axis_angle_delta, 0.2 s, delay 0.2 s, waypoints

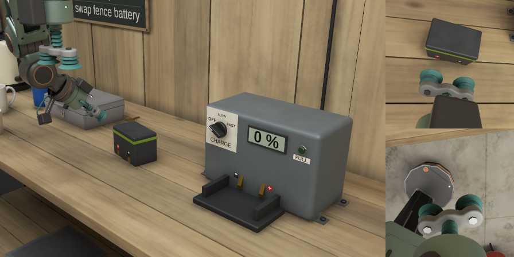R 456 57 371, 0 0 -100, 79 -61 0, 40. L 427 496 146, 61 42 -68, 57 -82 0, 40. Camera 621 -578 510, 4 93 -35, 100 -4 1

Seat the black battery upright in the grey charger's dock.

right position: 0.0 0.0 0.0
left position: 0.3 0.2 -0.1; rotation: 0.44 0.60 -0.67 5.2
